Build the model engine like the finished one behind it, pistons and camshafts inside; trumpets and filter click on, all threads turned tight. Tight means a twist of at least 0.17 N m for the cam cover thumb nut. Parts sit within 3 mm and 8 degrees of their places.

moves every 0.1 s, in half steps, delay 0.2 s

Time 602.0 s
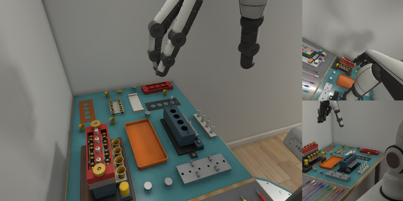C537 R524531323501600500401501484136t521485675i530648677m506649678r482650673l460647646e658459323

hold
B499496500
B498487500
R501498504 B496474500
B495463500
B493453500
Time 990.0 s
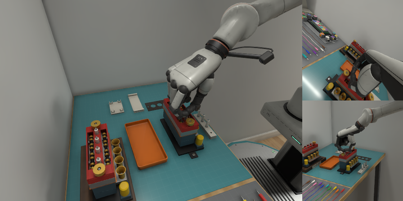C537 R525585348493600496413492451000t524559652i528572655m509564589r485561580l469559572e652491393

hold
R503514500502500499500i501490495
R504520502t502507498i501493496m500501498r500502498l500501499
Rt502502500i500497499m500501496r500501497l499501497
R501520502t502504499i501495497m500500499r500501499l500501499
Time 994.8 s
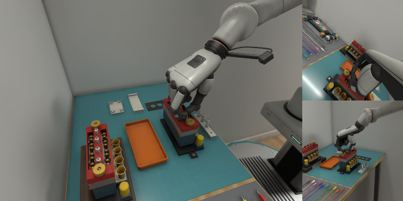C537 R525585348494600497414493450000t524558651i528574656m509564588r486561579l468560571e651491393

R503504500i501493496r500500499
R501502502t502505499m500500499l500500499
Rt501501500i500497498m500501496r500501497l499501497
Rt500496502i498502501r500501497
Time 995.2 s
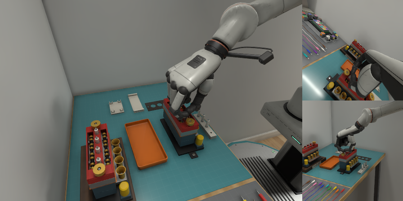C537 R526585348494600497414493450000t524558651i529574655m509564590r486561580l469559573e651491393

Ri499503501m500500501r500500501l501499501
R503502500m500499506r500498504l502498504
R503496500t501501501i501497499m500498507r500498506l502498505
R503490500t501506499i501492496m500499504r499499503
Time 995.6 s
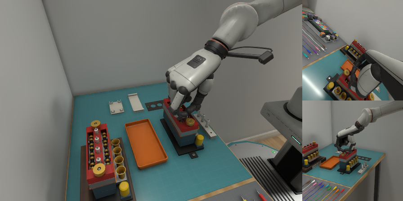C537 R525585348494600497414493450000t524557651i528576656m509564588r486561579l468559571e651491393

R501490502t501507497i501491495m500500499r499501499l500501500
Rt501505498i500494497m500501496r500501496l500501497
Rt500499501i499499500l500501497
Rt500496502i499502501m500501497r500501497l500501498
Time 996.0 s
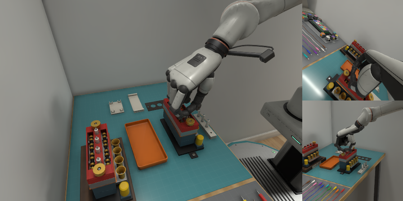C537 R526584348494600497414493450000t524558651i529573655m509563592r486560582l469559574e652491393

Rm500500502r500500501l501500501
R503502500m500499504r500499504l501499503
R503508500t501504499i501496498m500499506r500498505l501498504
R501510502t501509496i501492495m500499502r500499502
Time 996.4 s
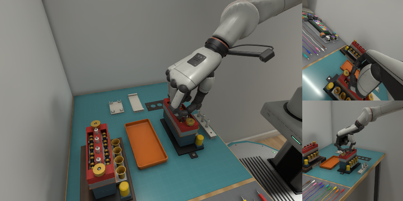C537 R525584348494600497414493450000t524555653i528575656m509564590r486561580l469559573e652491393

R501512502t501510496i501491495m500500499r500501498l500500499
R501514502t501507497m500501496l500501498
R501518502t501503500i500497499m500501496r499501496l500501497
R501522502t501506499i500493497m500501496r499501497l500501498
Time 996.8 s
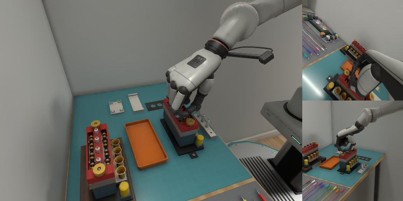C537 R526585348494600497414493450000t524558651i529573655m509563593r486560582l469558575e651491393

R501526502t501508499i500492497
R501532502m500500499
R501536502
R501540502t501509499i500491496
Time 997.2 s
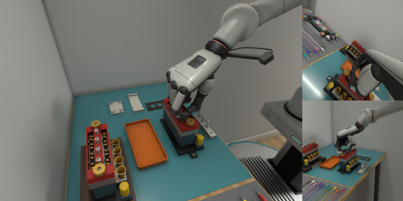C537 R526585348493600496414492450000t524558650i529573654m509564588r486561579l468559572e651491393

R501546502
R501550502
R497502500500500500500
R498500501500500497500i500490497m500500501
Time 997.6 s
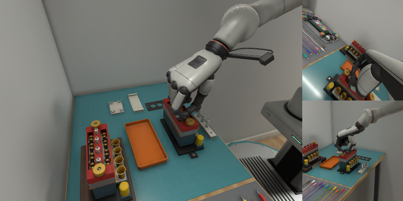C537 R526585348492600496414491450000t524558650i528574654m509564588r486561579l468559572e651491393

R500506500t502509498i501490496
hold
R501508502
hold
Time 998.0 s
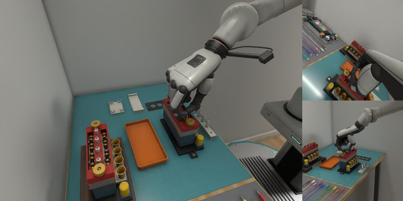C537 R525585348493600496413492451000t523558652i528573656m509564589r486561579l468559572e652491393

R503508500502500499500t502509497
R504514502t502505499i500494497m500501497r500502497l500501498
R504520502t501500501i499499499m500501496r500501497l500501497
Rt501500501m500500501r500500501l501500501
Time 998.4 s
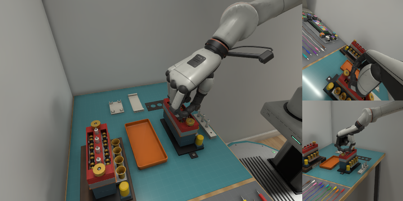C537 R525585348494600497413493451000t524559652i529573656m509564589r486561579l468559572e652491393

R503520500t501503499i500494497m500498505r500498504l502498504
Rt502506498i502490495
R503516500t502506498i502491495m500500501r500500501l501500501
R503510500m500501499r500501499l500501499
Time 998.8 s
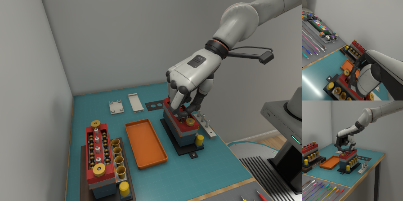C537 R525585348493600496413493451000t523559651i527574656m509563590r486560580l469559573e651491393

R503504500m500501498r500501498
Rt501506498i500493496
R501504502t501502500i499497498m500501497r500501497l500501498
Rt500497502i498501501m500501496r500501497l500501497
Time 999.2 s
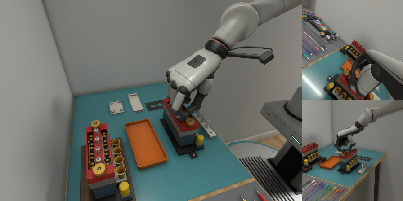C537 R526585348494600497413493451000t524559651i530573655m509564589r486561580l469559573e652491393

Rt500496502i498502501m500500501r499500500l500500501
R501502502t500496502m500498505r500498504l501498504
R501496502t501500500i501498498m500498507r500498506l501498505
R503490500t501505498i502493496r500499503
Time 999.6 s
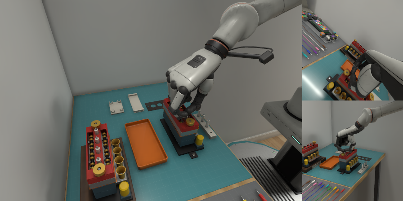C537 R525585348494600497413493451000t524557652i528576656m509564589r486561580l468559573e652491393

R503490500t501507497i502492495m500501500r500500499l501500500
Rt501505498i501495497m500501496r500501497l501501497
Rt500500501i499500500r500501496
Rt500496502i498503502m500501496l500501498
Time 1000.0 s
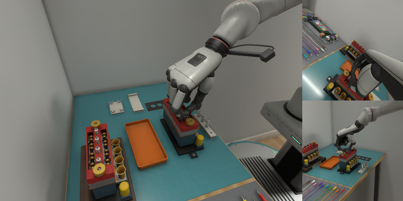C537 R526584348494600497413493451000t524558651i530573655m509564591r486560581l469558574e652491393

R503494503i499503501m500500501r499500500l500501500
R506474511500502500500t500495501i500504501m500499504r500499502l500499502
R514454520500506500500t500492501i499510501m500497510r500497509l501497508
R532462549500520500500t500490501i497513501m500499512r500498507l500498507
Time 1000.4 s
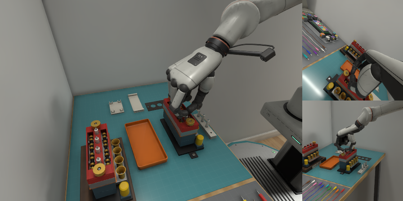C537 R526582349494600497413493451000t524554653i529577656m509564591r486560580l469559573e653491394

R551486575502534499500t500492501i497510500m500499511r500498510l501499504
R557510585502544499500t500496501i498504500l501500502
R552528579502546499500r500499504l501500502
R547542570500544497500t500501500r500500502l500500502
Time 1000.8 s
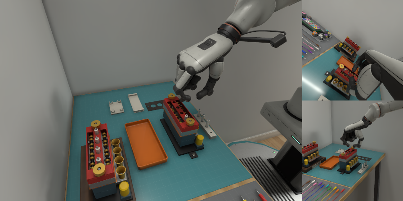C537 R535578362494600498404493472011t524544654i526590657m509561604r486557592l469556580e667488397

R539552561503542497500i500499500l500500502
R533560550503540497500l500500502
R525564537503532497500
R517562524503524497500t500501500l501499502
